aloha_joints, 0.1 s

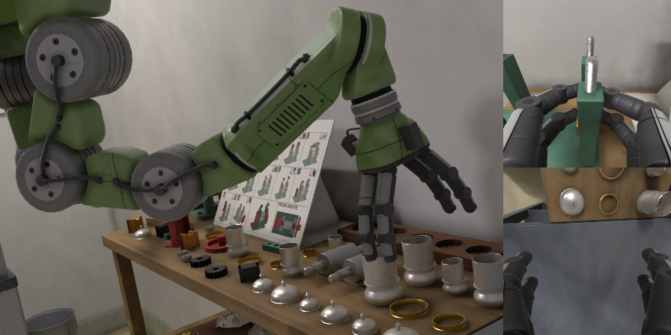R joints 45 -23 90 59 119 149 74, 379 -500 183, 15 -15 -98, 99 1 15, 126, tips 18 -74 147, 18 74 147, -18 74 147, -18 -74 147. L joints 53 9 41 34 91 -61 22, 612 578 94, 96 1 -27, 0 -100 0, 4, tips 19 10 141, 18 -10 142, -18 -16 145, -18 18 146. Torso joints 707. Base. Camera -186 -1103 430, 48 86 -16, 85 -50 -17
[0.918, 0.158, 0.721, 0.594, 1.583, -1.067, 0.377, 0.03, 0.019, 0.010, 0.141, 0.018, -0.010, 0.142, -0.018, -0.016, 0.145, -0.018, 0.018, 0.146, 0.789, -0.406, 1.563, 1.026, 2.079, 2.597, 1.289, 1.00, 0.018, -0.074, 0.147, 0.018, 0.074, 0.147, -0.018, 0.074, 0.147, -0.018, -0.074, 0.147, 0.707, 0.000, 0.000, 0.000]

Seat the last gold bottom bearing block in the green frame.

[0.910, 0.173, 0.701, 0.568, 1.543, -1.059, 0.376, 0.00, 0.019, -0.011, 0.128, 0.018, 0.025, 0.118, -0.018, 0.027, 0.115, -0.018, -0.027, 0.115, 0.785, -0.405, 1.566, 1.022, 2.075, 2.599, 1.290, 1.00, 0.018, -0.074, 0.147, 0.018, 0.074, 0.147, -0.018, 0.074, 0.147, -0.018, -0.074, 0.147, 0.706, 0.000, 0.000, 0.000]
